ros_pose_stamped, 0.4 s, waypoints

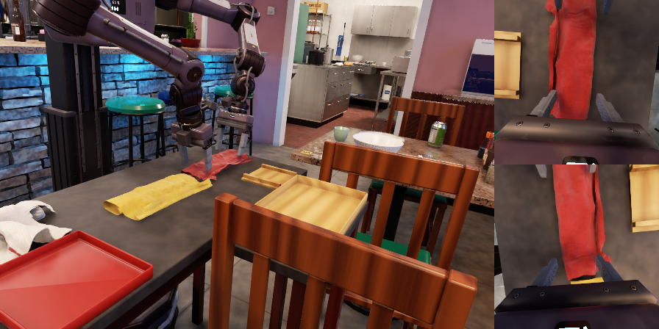R 385 25 36, 0 26 -97, 100 1 0, 74. L 382 198 37, 0 -26 -97, -100 0 0, 76. Base. Camera 987 -743 379, -47 82 -33, 85 52 8
right_pose: {position: {x: 0.3846, y: 0.0250, z: 0.0362}, orientation: {x: -0.699, y: -0.703, z: -0.091, w: 0.093}}
right_gripper: {position: 0.0742}
left_pose: {position: {x: 0.3815, y: 0.1977, z: 0.0371}, orientation: {x: 0.701, y: -0.701, z: 0.091, w: 0.093}}
left_gripper: {position: 0.0762}
base: {forward: 0.0000, left: 0.0000, turn_left: 0.000}

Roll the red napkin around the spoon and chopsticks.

right_pose: {position: {x: 0.3852, y: 0.0249, z: 0.0200}, orientation: {x: -0.699, y: -0.703, z: -0.091, w: 0.093}}
left_pose: {position: {x: 0.3812, y: 0.1974, z: 0.0209}, orientation: {x: 0.704, y: -0.699, z: 0.092, w: 0.090}}
base: {forward: -0.0002, left: -0.0001, turn_left: 0.000}
